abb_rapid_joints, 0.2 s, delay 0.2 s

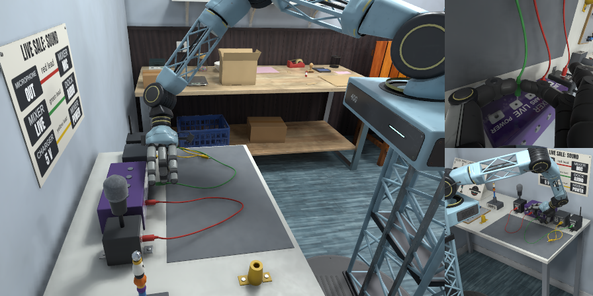R joints 46 72 35 90 -1 48 -124, 688 -81 42, -10 65 -75, -11 74 66, 4, tips 0 -15 159, 30 95 176, 0 12 161, -30 95 176. Torso joints 620. Base. Camera 544 669 572, -4 -88 -48, -100 2 3
MoveAbsJ [46.0,72.4,35.2,89.7,-0.6,48.1,-124.0], vmax, fine, tool0;
g_MoveTo 3.6;
Set_thumb [0.0,-15.0,158.7];
Set_index [30.3,95.0,176.0];
Set_middle [0.0,12.0,161.1];
Set_ring [-30.3,94.5,176.5];
Set_torso [620.4];
Set_base [0.0,0.0,0.0];

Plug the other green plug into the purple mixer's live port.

MoveAbsJ [45.7,72.6,35.3,89.1,-0.5,47.3,-123.7], vmax, fine, tool0;
g_MoveTo 0.0;
Set_thumb [0.0,4.8,143.1];
Set_index [30.3,94.6,176.1];
Set_middle [0.0,-17.1,140.0];
Set_base [0.1,0.0,0.0];
